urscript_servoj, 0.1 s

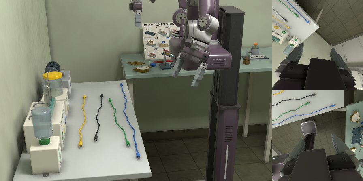R joints 19 1 -3 132 0 51 -19, 307 -277 451, 0 0 -100, 0 -100 0, 94. L joints 88 4 18 127 50 30 89, 157 497 378, 39 16 -91, -61 78 -12, 94. Torso joints 897. Base. Camera 384 1814 843, -3 -93 -36, -100 4 -2
servoj([0.3403, 0.0152, -0.0603, 2.2988, -0.0003, 0.8878, -0.3399]) # right
rq_move(0) # right
servoj([1.5326, 0.0628, 0.3156, 2.2119, 0.8640, 0.5224, 1.5484]) # left
rq_move(0) # left
set_torso([0.897])
set_base([0.000, 0.000, 0.0000])

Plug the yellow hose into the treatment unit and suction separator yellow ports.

servoj([0.3455, 0.0132, -0.0602, 2.3010, 0.0006, 0.8870, -0.3459]) # right
servoj([1.5359, 0.0589, 0.3159, 2.2152, 0.8640, 0.5239, 1.5452]) # left
set_base([0.032, 0.047, 0.0297])
